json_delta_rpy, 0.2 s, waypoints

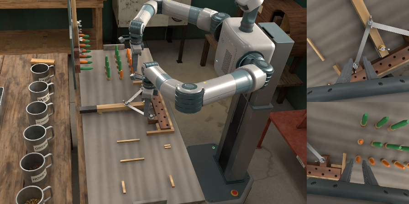R 541 -272 100, 0 0 -100, 0 -100 0, 31. L 537 97 79, -1 0 -100, -37 -93 1, 36. Base. Camera 861 1321 1204, -21 -74 -64, -97 21 8

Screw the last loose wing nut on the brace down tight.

{"right": {"position": {"x": -0.3, "y": 0.1, "z": 0.2}}, "left": {"position": {"x": -9.0, "y": -24.1, "z": 0.1}, "rotation": {"roll": 0.0, "pitch": -0.4, "yaw": 7.5}}, "base": {"forward": 0.1, "left": 0.1, "turn_left": 0.0}}
